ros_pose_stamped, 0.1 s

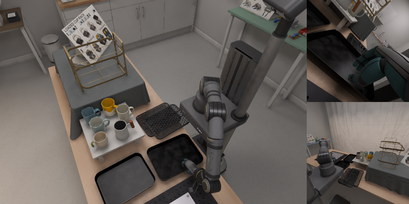R 347 237 82, -2 -31 -95, -5 -95 31, 20, tips 12 23 104, 18 56 105, 4 55 105. Base. Camera 699 547 1095, -31 -59 -74, -88 48 -1
pose: {position: {x: 0.3472, y: 0.2370, z: 0.0822}, orientation: {x: 0.987, y: -0.027, z: -0.005, w: 0.157}}
gripper: {position: 0.0202}
thumb: {thumb_x: 0.0122, thumb_y: 0.0229, thumb_z: 0.1041}
index: {index_x: 0.0180, index_y: 0.0559, index_z: 0.1052}
middle: {middle_x: 0.0036, middle_y: 0.0555, middle_z: 0.1054}
base: {forward: 0.0000, left: 0.0000, turn_left: 0.000}

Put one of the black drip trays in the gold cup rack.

pose: {position: {x: 0.3476, y: 0.2358, z: 0.0767}, orientation: {x: 0.987, y: -0.027, z: -0.005, w: 0.157}}
gripper: {position: 0.0208}
thumb: {thumb_x: 0.0119, thumb_y: 0.0222, thumb_z: 0.1044}
index: {index_x: 0.0180, index_y: 0.0558, index_z: 0.1060}
middle: {middle_x: 0.0036, middle_y: 0.0556, middle_z: 0.1054}
base: {forward: 0.0002, left: 0.0001, turn_left: 0.000}
